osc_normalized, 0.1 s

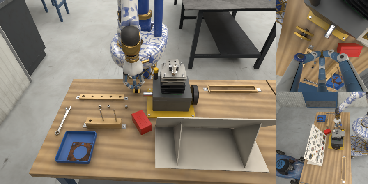R 420 132 867, 1 0 -100, 98 21 1, 7, tips 0 -12 146, 10 5 146, -10 6 146. Base. Camera 1024 341 1450, -68 -22 -70, -26 96 -4

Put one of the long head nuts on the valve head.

[-0.054, 0.094, 0.108, 0.000, 0.000, 0.000, 1.00, 0.000, 0.000, 0.000, 0.000, 0.000, 0.000, 0.000, 0.000, 0.000, 0.000, 0.000, 0.000]
